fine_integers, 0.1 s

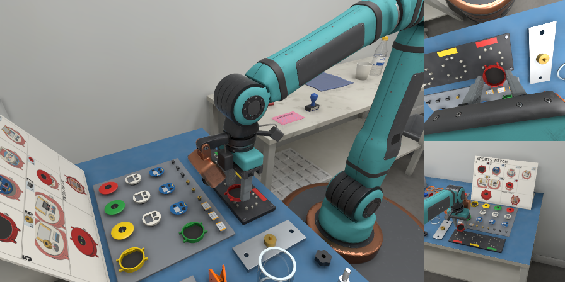R 519 78 868, 0 0 -100, -20 98 0, 49. Camera 707 527 1302, -23 -82 -53, -96 29 -3
51892,7776,86803,-3177,31206,-5,4920

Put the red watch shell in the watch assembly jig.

49369,6943,85317,-3175,31253,-32,4651
